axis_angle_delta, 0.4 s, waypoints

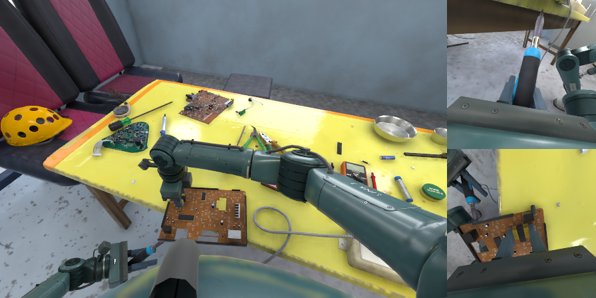R 461 60 617, 0 0 -100, 97 -23 0, 30. L 359 173 466, 16 -93 -34, -99 -17 -1, 26. Base. Head -10 45. Camera 110 -14 1165, 70 -12 -71, -17 -99 0

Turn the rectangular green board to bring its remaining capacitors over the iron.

right position: 0.0 0.0 1.4; rotation: 0.24 -0.20 -0.95 0.5; gripper: 0.1
left position: 0.0 0.0 0.0; rotation: 0.69 0.52 -0.50 0.1; gripper: 0.0
base: 0.0 0.0 0.0
